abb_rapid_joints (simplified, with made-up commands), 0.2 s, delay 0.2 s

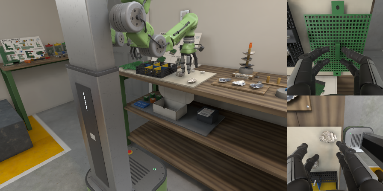R joints 2 -46 82 76 122 146 -61, 384 -203 903, 0 1 -100, -100 -2 0, 73, tips 19 -78 144, 18 11 156, -18 11 156, -18 -54 147. L joints 21 2 54 54 55 -141 -58, 514 363 890, 0 0 -100, 4 100 0, 30, tips 18 23 146, 18 -23 146, -18 -23 146, -18 23 147. Torso joints 721. Base. Camera -502 -716 1180, 65 65 -40, 69 -72 -6
T_ROB_R: MoveAbsJ [1.6,-46.3,81.8,76.2,122.2,145.9,-61.0], v10, fine, tool0;
T_ROB_R: g_MoveTo 73.4;
T_ROB_R: Set_thumb [18.5,-78.5,143.7];
T_ROB_R: Set_index [18.4,10.9,155.6];
T_ROB_R: Set_middle [-18.4,10.7,155.9];
T_ROB_R: Set_ring [-18.4,-54.4,146.7];
T_ROB_L: MoveAbsJ [21.0,1.6,54.2,53.6,55.1,-141.3,-58.0], v10, fine, tool0;
T_ROB_L: g_MoveTo 29.9;
T_ROB_L: Set_thumb [18.3,23.3,146.2];
T_ROB_L: Set_index [18.4,-22.6,146.2];
T_ROB_L: Set_middle [-18.4,-22.8,146.4];
T_ROB_L: Set_ring [-18.4,22.6,146.8];
Set_torso [721.1];
Set_base [0.0,0.0,0.0];

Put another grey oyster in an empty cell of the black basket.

T_ROB_R: MoveAbsJ [5.1,-45.2,79.4,76.3,123.9,143.0,-62.1], v80, fine, tool0;
T_ROB_R: g_MoveTo 73.7;
T_ROB_R: Set_thumb [18.5,-78.7,143.6];
T_ROB_R: Set_index [18.4,11.2,155.7];
T_ROB_R: Set_middle [-18.4,11.4,156.0];
T_ROB_R: Set_ring [-18.4,-54.1,146.7];
T_ROB_L: Set_thumb [18.3,22.6,145.6];
T_ROB_L: Set_index [18.4,-22.9,146.2];
T_ROB_L: Set_middle [-18.4,-23.1,146.4];
T_ROB_L: Set_ring [-18.4,22.9,146.9];
Set_base [-0.1,0.0,0.0];
